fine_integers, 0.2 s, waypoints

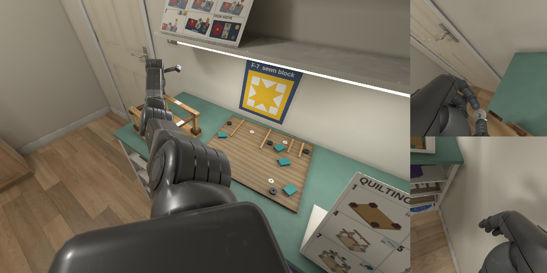R 277 -375 204, -25 4 -97, 95 -16 -26, 96, tips 15 -12 123, 21 106 124, 4 106 125, -13 107 122, -28 104 102. L -65 943 166, -1 12 -99, 10 -99 -12, 8, tips 18 -30 107, 18 -62 108, 6 -45 64, -10 -43 57, -22 -41 52. Base. Head 79 44. Camera 4 83 621, 14 71 -69, 98 -19 0
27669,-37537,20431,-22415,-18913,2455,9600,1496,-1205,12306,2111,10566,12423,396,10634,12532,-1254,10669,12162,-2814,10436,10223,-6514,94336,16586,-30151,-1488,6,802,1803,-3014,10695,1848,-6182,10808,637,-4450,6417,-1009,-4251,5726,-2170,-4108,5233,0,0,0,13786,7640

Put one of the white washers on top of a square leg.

27676,-37570,20422,-22412,-18915,2457,9600,1492,-1200,12307,2112,10562,12425,393,10631,12533,-1256,10666,12164,-2816,10434,10224,-6636,94452,16476,-30103,-1589,105,0,1817,-3226,10512,1922,-5685,10551,639,-4457,6416,-1018,-4275,5713,-2134,-4109,5228,1,-3,-4,13780,7637
